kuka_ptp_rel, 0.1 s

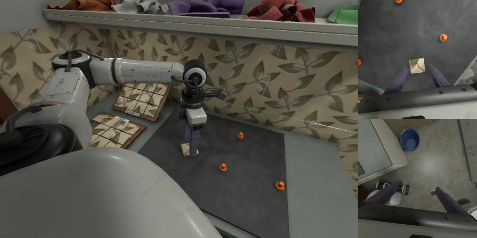R joints 135 61 -118 102 -67 98 -142, 419 -336 219, 0 0 -100, 0 -100 0, 128. L joints 90 80 -91 115 -91 89 13, 379 386 52, 0 0 -100, -38 -92 0, 70. Torso joints 315. Base. Head 56 38. Camera 118 72 477, 44 65 -62, 83 -56 0

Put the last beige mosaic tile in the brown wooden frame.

L: PTP_REL {A1 -0.02, A2 0.11, A3 0.02, A4 0.09, A5 0.01, A6 -0.10, A7 0.26}
